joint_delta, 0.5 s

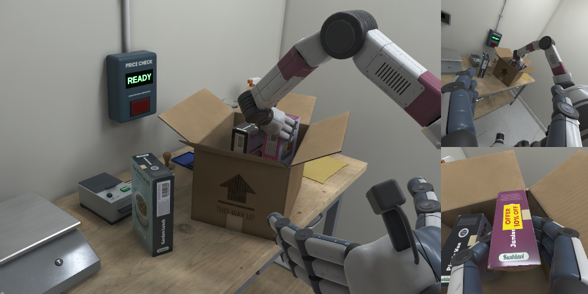R joints 136 35 -33 86 109 62 44, 282 -772 255, -55 -64 -53, -75 66 -2, 52, tips 0 -36 145, 23 34 146, 0 34 146, -23 34 147. L joints 137 52 44 111 28 -46 11, 459 71 487, -1 -99 -11, -92 -3 40, 126, tips 0 76 145, 23 -74 147, 0 -74 147, -23 -74 147. Torso joints 339. Camera 651 402 708, -14 -91 -40, -99 13 7

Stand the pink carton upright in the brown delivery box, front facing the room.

R409530532465499472546485t500517497i500491498m500491498r500491498 L499500500500500499500500
